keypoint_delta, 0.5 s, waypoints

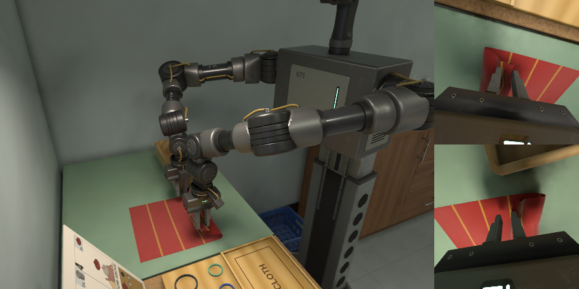R -132 673 949, 0 100 0, 91 0 42, 20. L -44 666 762, 0 100 1, -91 0 -41, 22. Camera 723, 0 44 90, 100 -1 0

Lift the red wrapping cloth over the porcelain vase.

R499461488489500494513500505 L501462477492499495507499502
